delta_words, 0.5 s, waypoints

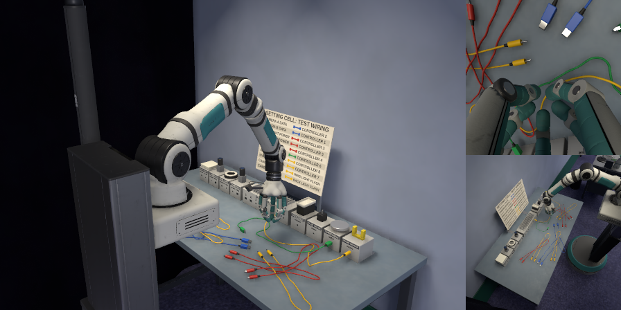R 150 816 1518, -4 96 -27, 70 22 68, 21, tips 0 -19 146, 17 -6 146, 11 15 146, -11 15 147, -17 -6 147. Base. Camera 1748, 0 34 94, 100 0 0

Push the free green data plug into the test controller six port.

R left 70 down 12 away 72 tipnear 6 ccw 32 tipright 9 open 1t500499500i500500500m500501500r500500501l500500499 B500500500
